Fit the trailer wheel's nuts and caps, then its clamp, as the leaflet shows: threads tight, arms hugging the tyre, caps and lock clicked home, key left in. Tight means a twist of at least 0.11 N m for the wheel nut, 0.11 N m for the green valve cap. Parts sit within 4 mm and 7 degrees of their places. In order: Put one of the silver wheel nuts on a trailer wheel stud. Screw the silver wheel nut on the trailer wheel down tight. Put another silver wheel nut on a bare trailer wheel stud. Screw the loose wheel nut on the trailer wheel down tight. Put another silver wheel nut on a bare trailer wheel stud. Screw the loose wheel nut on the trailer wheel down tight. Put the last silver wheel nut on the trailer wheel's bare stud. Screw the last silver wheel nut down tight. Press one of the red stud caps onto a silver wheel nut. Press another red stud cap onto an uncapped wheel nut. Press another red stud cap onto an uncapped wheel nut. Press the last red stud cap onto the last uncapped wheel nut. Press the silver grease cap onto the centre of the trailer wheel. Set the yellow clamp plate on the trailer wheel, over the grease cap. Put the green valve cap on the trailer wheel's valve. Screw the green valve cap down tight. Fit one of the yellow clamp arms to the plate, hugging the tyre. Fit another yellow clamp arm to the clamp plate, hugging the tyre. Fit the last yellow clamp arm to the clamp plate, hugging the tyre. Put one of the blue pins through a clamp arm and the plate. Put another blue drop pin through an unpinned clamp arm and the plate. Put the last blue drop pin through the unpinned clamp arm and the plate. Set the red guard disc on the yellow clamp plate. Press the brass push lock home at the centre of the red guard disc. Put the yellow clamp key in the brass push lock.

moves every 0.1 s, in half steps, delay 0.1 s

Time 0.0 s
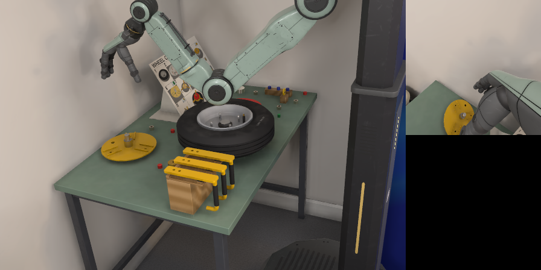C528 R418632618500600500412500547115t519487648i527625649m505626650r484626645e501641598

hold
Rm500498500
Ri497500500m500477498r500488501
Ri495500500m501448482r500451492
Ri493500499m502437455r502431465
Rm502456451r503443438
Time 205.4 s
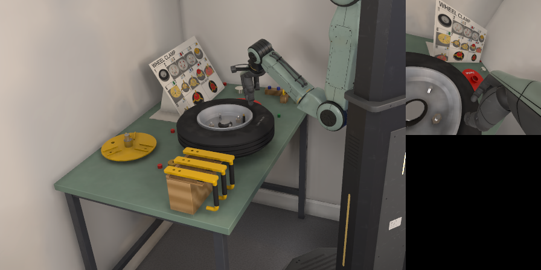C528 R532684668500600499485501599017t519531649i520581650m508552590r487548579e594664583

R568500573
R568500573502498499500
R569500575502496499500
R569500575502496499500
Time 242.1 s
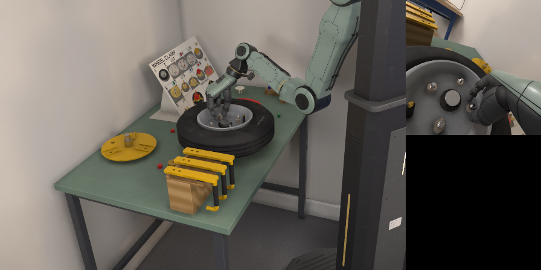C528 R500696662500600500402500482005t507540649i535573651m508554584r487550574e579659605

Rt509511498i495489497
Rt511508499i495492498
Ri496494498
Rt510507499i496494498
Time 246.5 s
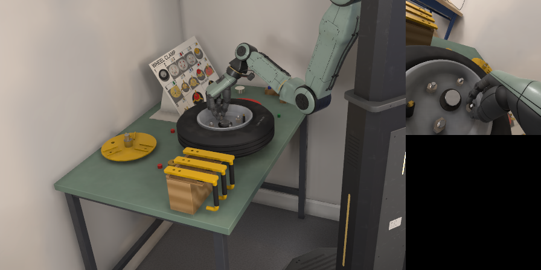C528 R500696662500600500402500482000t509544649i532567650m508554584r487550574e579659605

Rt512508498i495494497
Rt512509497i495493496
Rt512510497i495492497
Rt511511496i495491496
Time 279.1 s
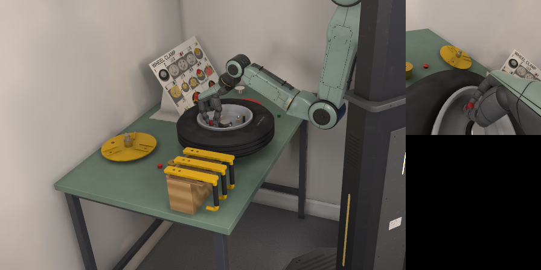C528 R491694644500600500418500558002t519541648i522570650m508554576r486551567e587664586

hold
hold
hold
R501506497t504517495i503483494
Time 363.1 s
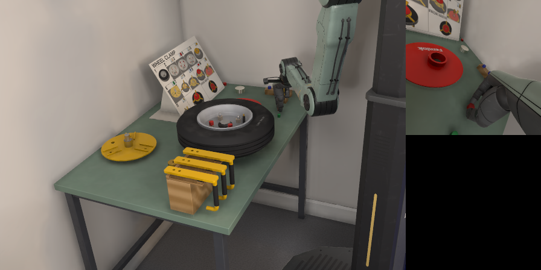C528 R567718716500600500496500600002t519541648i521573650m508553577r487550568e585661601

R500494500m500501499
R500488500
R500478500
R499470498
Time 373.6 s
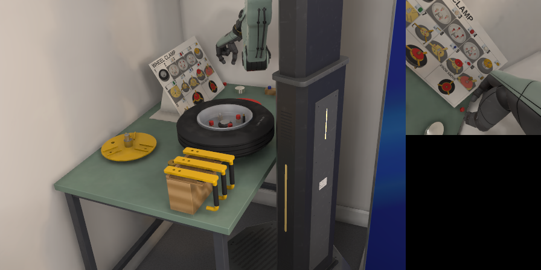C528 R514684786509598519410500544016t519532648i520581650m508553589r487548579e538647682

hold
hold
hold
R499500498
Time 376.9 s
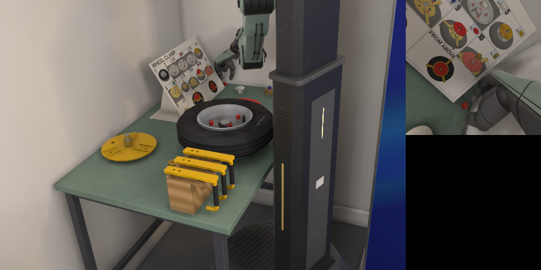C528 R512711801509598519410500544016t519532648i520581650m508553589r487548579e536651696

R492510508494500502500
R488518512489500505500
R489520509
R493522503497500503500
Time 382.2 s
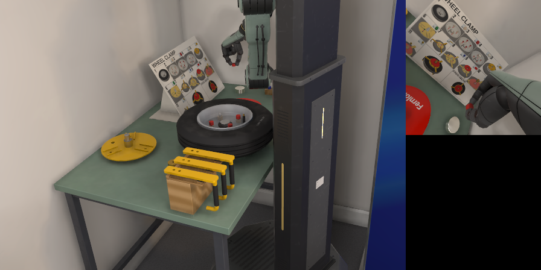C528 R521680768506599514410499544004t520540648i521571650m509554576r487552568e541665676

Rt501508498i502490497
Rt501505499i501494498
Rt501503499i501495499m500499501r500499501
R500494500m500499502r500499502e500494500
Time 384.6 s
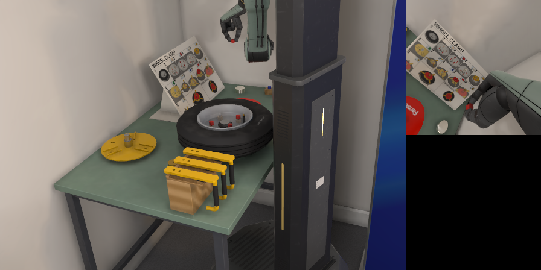C528 R521651767506599513410500544004t520539648i522571650m509553579r487550571e541637677

B498500520
R497500499 B496500530
B495500539
R497498497 B494500546
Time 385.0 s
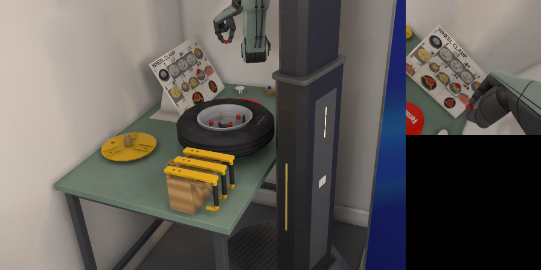C528 R509651763505599514407500536004t520539648i522571650m509553579r487550571e536637675

B494500553
B493500558
B493500562
B492500563
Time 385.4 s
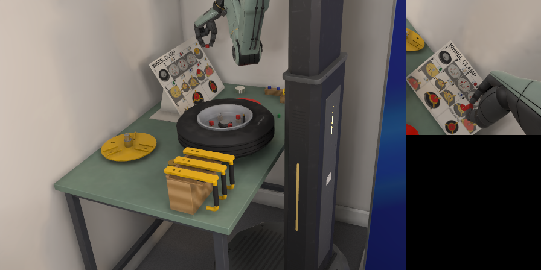C528 R488651754503599514402500522004t520539648i522571650m509553579r487550571e530637671

B492500563
B492500561
R500500500 B493500558
B494500553
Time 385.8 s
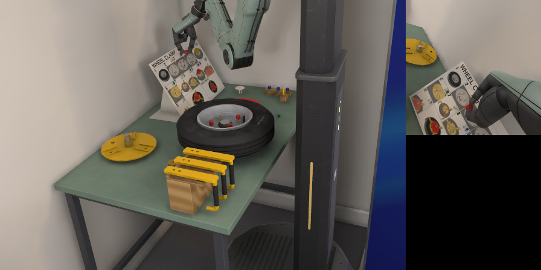C528 R465651737501599515400500503004t520539648i522571650m509553579r487550571e521637664

B494500546
B495500538
B496500530
R503500501 B498500520
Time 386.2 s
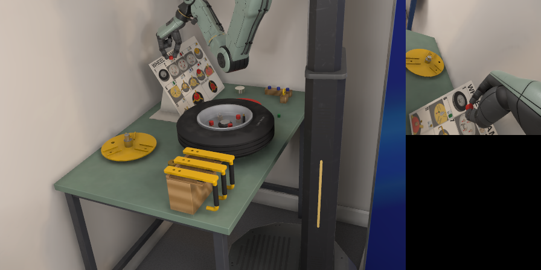C528 R450651722498599515401500489004t520539648i522571650m509553579r487550571e515637656

B499500509
R502500504t502505499
hold
hold
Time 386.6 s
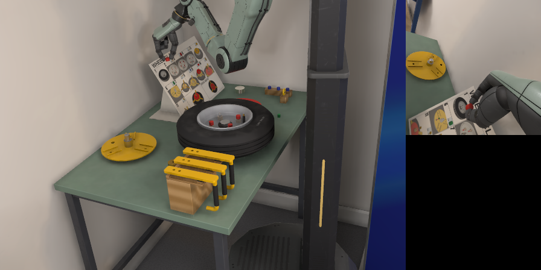C528 R448651720498599515401500487004t520539648i522571650m509553579r487550571e515637656

hold
hold
R516510482
R534522462
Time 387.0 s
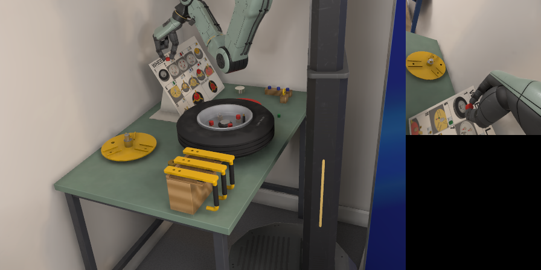C528 R450652719498599515401500487004t521539648i522571651m509553579r487550571e516638654

R549532447t500505498
R557536439t500506498i500494498
R561540433t500508498i501493497m500500499r500501498
R561540433i501491497m500501498
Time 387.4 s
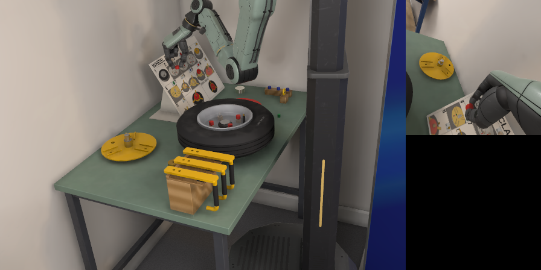C528 R462660706498599515401500487004t520539648i521571650m509553579r487550570e525645640

R561540435t501510497m500501497r500501498
R561542435499502498500t501511497i501490497
R561542433
R561540433i502489497r500500499
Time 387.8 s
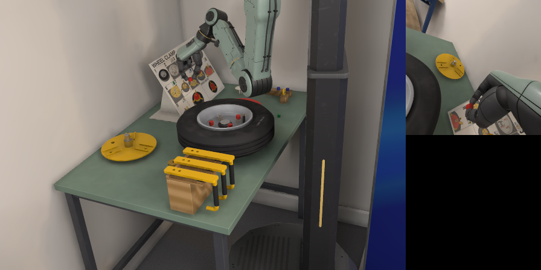C528 R474668693498599515401500488004t520539648i521571650m509554576r487551568e533649626

R561540433
R561542433
R561542433
R559540435t501507499i501493498
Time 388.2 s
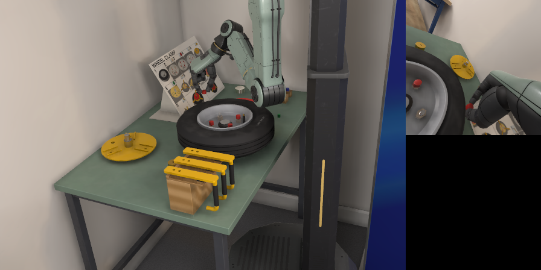C528 R489678677498599515401500488004t520539648i522571650m509554576r487551567e543650599

R555536440t501508498i501492497
R549534447t501509497i501491497
R536532461t501508498i501492498
R522528475t501509497i501491497
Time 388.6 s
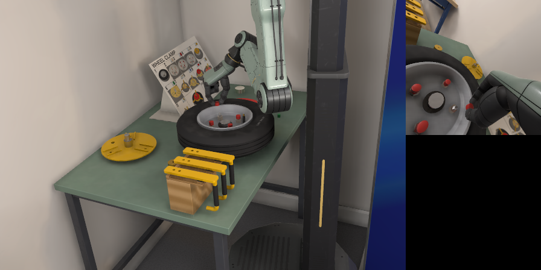C528 R499684666498599515401499488004t520539648i521571650m509554576r487551567e544647585

R511518489t500508498i501492498
Rt500504499i500495499
Rm499499501r500500502
Rm499499502r500499502
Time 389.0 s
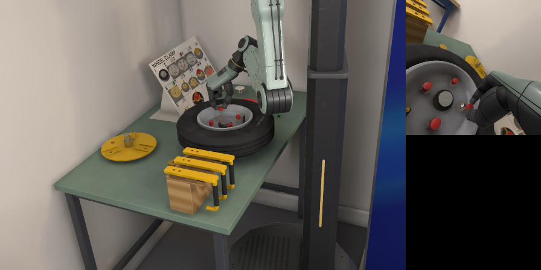C528 R501688664498599515401500488005t520539648i521572651m508554576r487551568e544646580

Ri501495498m500499503r500499502
R498502496498502501500r500499502
R495504493
R494504492498500501500
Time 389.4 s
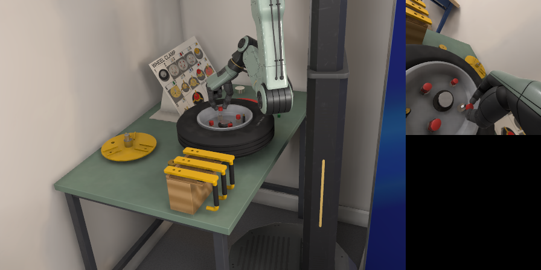C528 R501688663498599514401500489004t520539648i521572650m508553579r487550570e544646580

R497506493
R498506494
R498506496
R499506498
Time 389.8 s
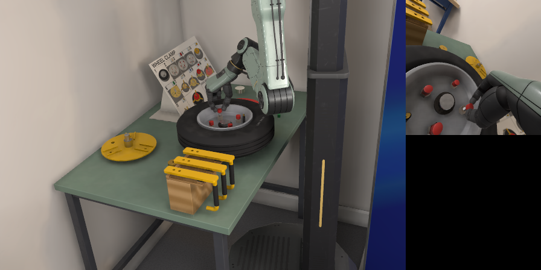C528 R500689662498599514401500489004t520539648i521572650m508553579r487550571e545645579

R500504500
R500504500
R500504500
R500504500
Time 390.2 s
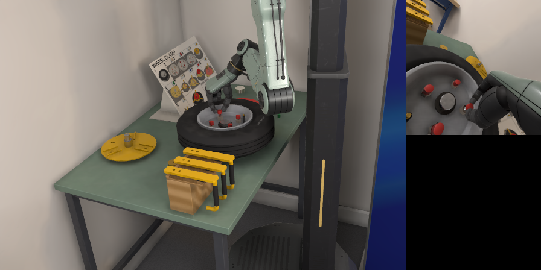C528 R500690662498599513401499489004t520539648i521572650m508553579r487550571e545645579

R500506500
R500506500
hold
hold
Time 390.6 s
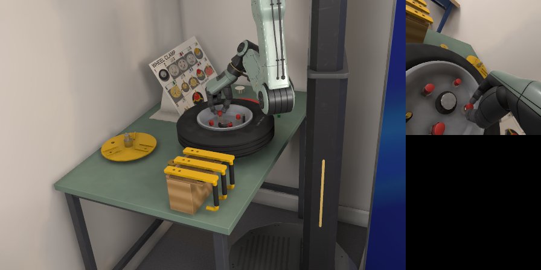C528 R500691662498599513401499489004t520539648i521572650m508553579r487550571e545645579

R500502500t501506499i501494499m500500501
R500504500t501510497i501490497m500501500r500501499
R500506500t501511497i501489497m500501498r500501498
R500508500t501511497i502488496r500501498
R500508500m500500498r500501498
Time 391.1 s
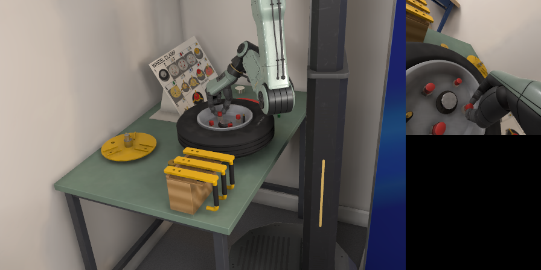C528 R500692662498599513401499489004t520539648i521571650m508554578r487551569e545645578

R500508500
R500510500t502514496i502487496m500500499
R500510500t502516495i502485495
R500512500t503519494i503482494
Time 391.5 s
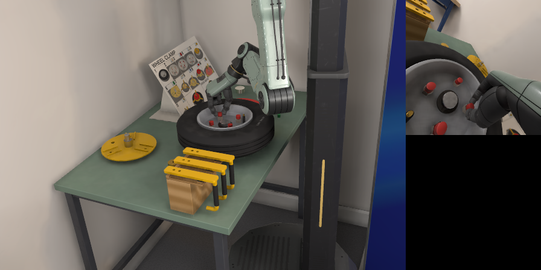C528 R500693662498599514401499489003t519540648i521570650m509554576r487552568e545645578

Rt503521493i503480492
Rt504523492i504478491
Rt504524491i504477491
Rm500500499
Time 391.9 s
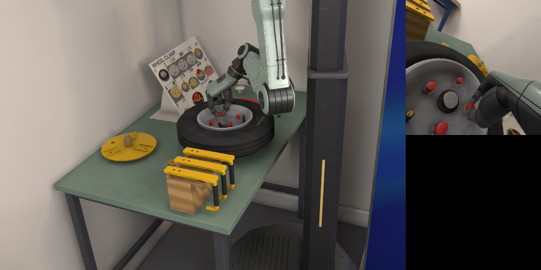C528 R500694662498599514401499489002t519540648i522570650m509554576r487552568e545645578

Rt503519494i503483494
Rt501506498i501494498m499500500
R498502501t500499500i500500499m500500501
R498500501i500501500
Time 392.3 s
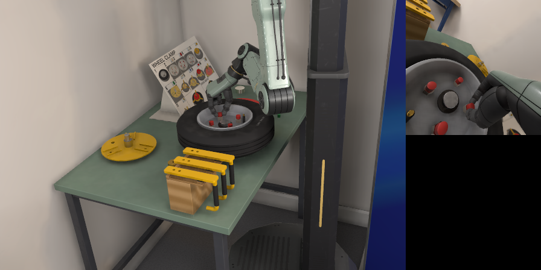C528 R500694662498599514401499489004t519538648i521571650m508554576r487552568e545645578

R501496502t500499500
R501490502i500501500
R500484500t500498500i499502500
R500476500t500496500i499504500
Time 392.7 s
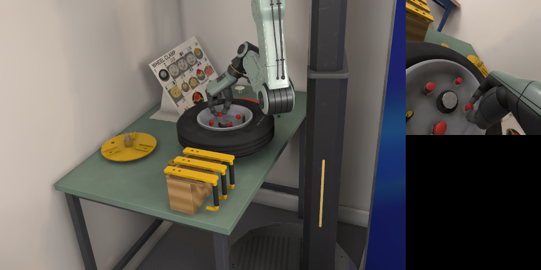C528 R500692662498599514401499489007t519537648i521572650m509554577r487552568e545645578

R500470500t500497500r500500501
R500472500i500504500m500498504r500498505
R500480500t501500500m500499504r500497508
Ri500502500m499499509r500497508
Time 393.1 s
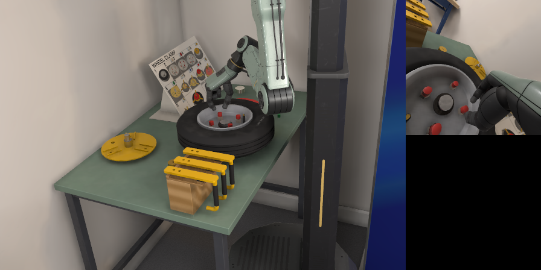C528 R500686662498599514401499489012t519534648i521578650m509552580r487550573e545646579

R500498500r500499506
Rm500501505
Rt500500501m500500503r500500502
hold
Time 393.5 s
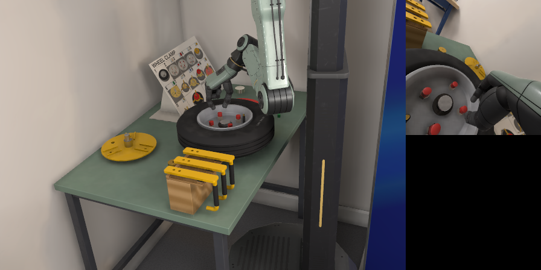C528 R500686662498599514401499489012t519534648i521579650m508552587r487549579e545646580

Rt500495502i500507502m499500507
Rt500481503i500522503m499503524
Rt500466501i506535501m498527550
Rt500463498i506532498m498564552
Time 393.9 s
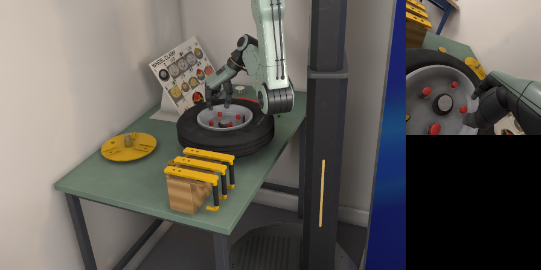C528 R500686662498599514401499489034t519521652i521595653m507553607r487548579e545646580

Rt500473496i507523496m501561531
Ri505511497m503541508
Rm502518500
hold
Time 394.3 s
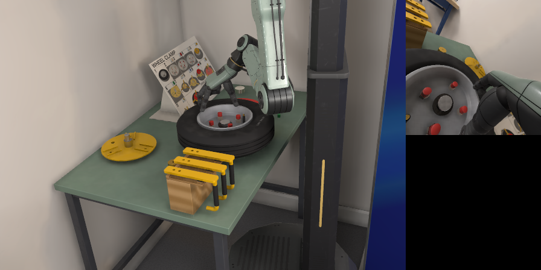C528 R500686662498599513401499489115t519488648i530624649m508620650r487548579e545646580

hold
R504486520498508501500t500507501i500494501m500496500
R511474545497516499500t500510501i500491501m500491500
R517480571497522499500t500512501i500489501m500489500
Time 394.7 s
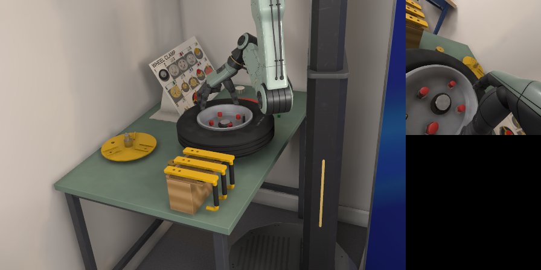C528 R501684665498599513400499493110t519492648i530621650m508622650r487548579e544646581

R523494590497526499500t500511500i501490500m500489500
R525500598497528499500t500510500i501490500m500490500
R525498600497528499500t500510500i500490500m500490500
R525498598497528499500t500510500i500490500m500490500
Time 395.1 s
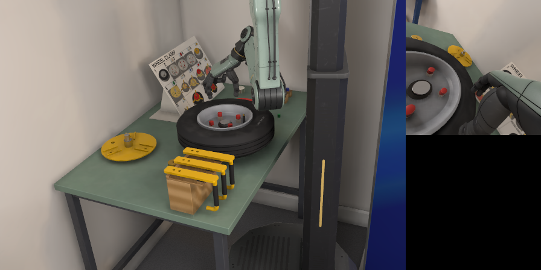C528 R506682687501600510401500515079t519508649i531605650m508606650r487548579e540650600

R525500600500528500500t500503500i500496500m500495500
R525500600500530500500t500502500i500496500m500495500
R527498599498530501500t500502500i500496500m500496500
R525498600500528500500t500503500
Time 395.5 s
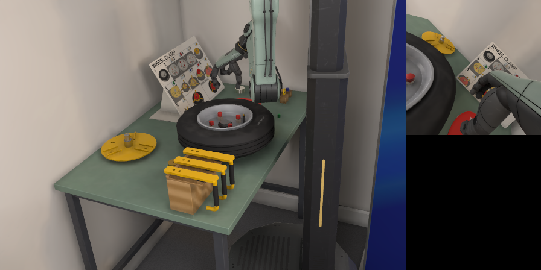C528 R511682706503600507406500534068t519512649i531599650m508599650r487548579e540651612

R525500600500528500500t500502500i500499500
R525500598500528500500t500509499i500496499m500495499r500500498
R525500598500528500500t500499500i500499500m500499500r500500501
R525500600501528502500t500499500i500501500r500500501
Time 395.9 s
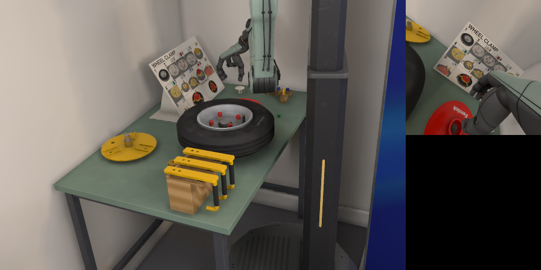C528 R517682728503600504415501553057t519519648i531595650m508595649r487548578e540649629

R527502599501530502500
R526506597500530500500
R524514596500528500500
R523526595501528502500
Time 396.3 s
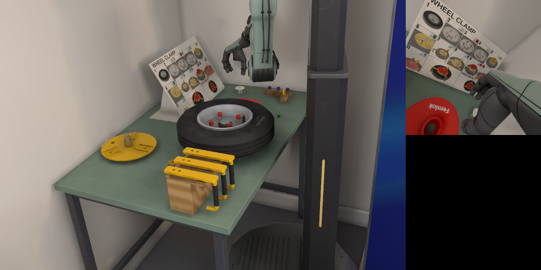C528 R524684753503600501431501572061t519516649i531597650m508596650r487548580e542643649

R523540590501528502500
R522554582501528502500
R518564573503528501500
R515570555503526501500
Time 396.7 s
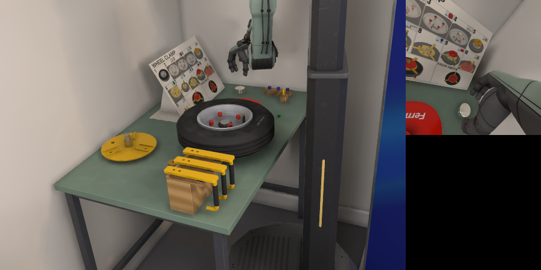C528 R529695771501600499448501585061t519516649i531597650m508596650r487548580e543637662

R508572538503524501500
R505566522503520501500
R501552508503514501500
R499528503504508498500
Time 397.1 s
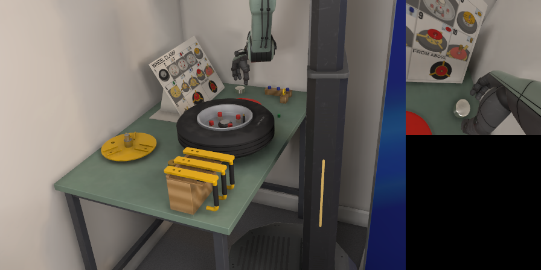C528 R530709777500600499461501592061t519516649i531597650m508596650r487548580e542633668

R497510499
hold
hold
hold
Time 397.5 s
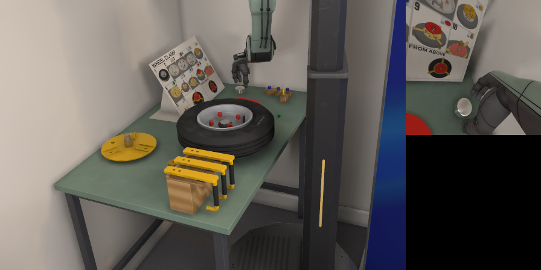C528 R530710777500600500463500593061t519516649i531597650m508596650r487548580e542634667

hold
R496508500
R492516501501500502500
R488518503
R490518502
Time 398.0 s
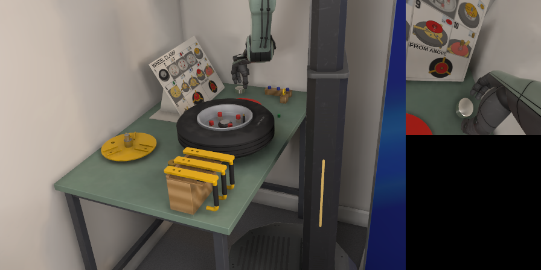C528 R529712778500600500463500593061t519516649i531597650m508596650r487548580e542633668

R494522501
R497522499t500502500i500498500m500498500
R498518501t500505500i500495500m500495500
R500512500500500500500i500495500m500495500
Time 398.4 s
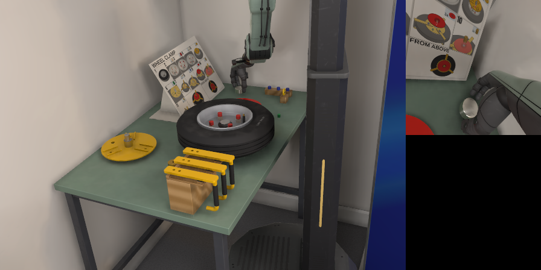C528 R528716778500600500463500593061t519516649i531596650m508596650r487548580e541632670

R500506500t500505500i500495500m500495500
Rt500504500i500495500m500495500
Rt500504500i500495500m500495500
Rt500504500i500495500m500495500
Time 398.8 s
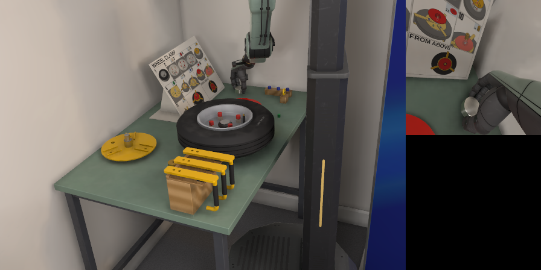C528 R528718778500600500463500593048t519522649i531589650m508589650r487548580e541631671

Rt500504500i500495500m500495500
Rt500501500i500499500m500499500
Rt500507499i499497499m500497499r500500499
Rt501515497i499494499m500495498r500500496
Rt501519496i499492498m500492497
R500494500r500500496
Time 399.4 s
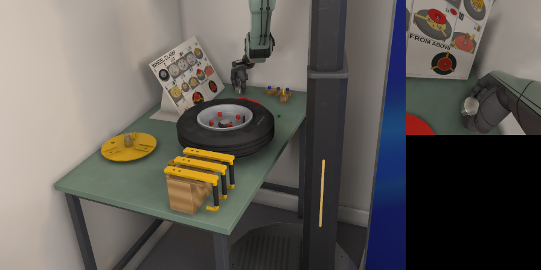C528 R528718778500600500463500593041t519525649i531585650m508585650r487548577e541631671

R500486500t501518496i499490498m500490497r500500497
R500478500r500500497
R499468498r500501497
R499452494500494500500
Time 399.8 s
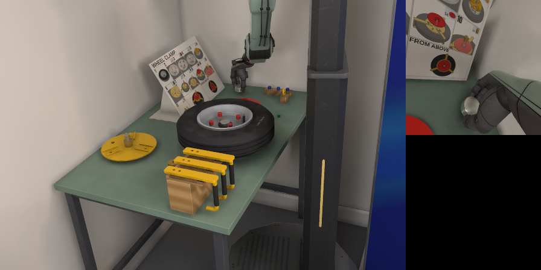C528 R528715778500600500463500593040t519525649i531585650m508584650r487549573e541633669

R497438488500488500500r500501497
R495430474498484501500
R492424462498482501500t502519496r500501497
R491428447498482501500
